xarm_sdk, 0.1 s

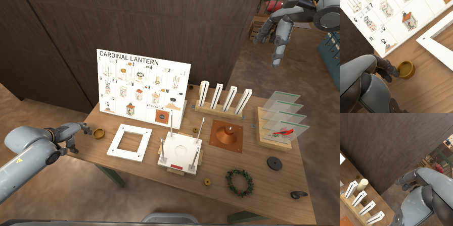R 539 -268 1250, 0 0 -100, 100 0 0, 96, tips 17 -13 122, 29 106 123, 6 107 125, -18 107 121. L 425 378 895, 0 0 -100, -98 20 0, 73, tips 17 -2 123, 28 -92 125, 6 -92 125, -13 -40 67. Base. Head 1 53. Camera 124 1 1496, 60 1 -80, 2 -100 0
right.set_servo_cartesian([539.3, -267.9, 1250.2, -180.0, 0.0, 89.9])
right.set_gripper_position(850)
right.move_thumb(16.9, -12.7, 121.9)
right.move_index(29.1, 106.0, 123.5)
right.move_middle(5.6, 107.0, 124.6)
right.move_ring(-18.0, 106.8, 121.1)
left.set_servo_cartesian([424.6, 377.6, 895.2, 179.9, 0.1, -101.4])
left.set_gripper_position(650)
left.move_thumb(17.0, -2.0, 123.4)
left.move_index(27.7, -91.9, 124.6)
left.move_middle(5.6, -91.9, 124.6)
left.move_ring(-13.1, -40.4, 66.7)
base.move(0.0, 0.0, 0.0)
head.move(0.9, 52.8)

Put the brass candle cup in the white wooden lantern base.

right.set_servo_cartesian([539.4, -268.2, 1250.1, -180.0, 0.0, 89.9])
left.set_servo_cartesian([437.8, 366.8, 905.1, 179.9, 0.1, -101.4])
left.move_thumb(17.1, -1.8, 123.3)
left.move_index(27.7, -91.8, 124.4)
left.move_middle(5.6, -92.1, 124.6)
left.move_ring(-13.2, -40.6, 66.9)
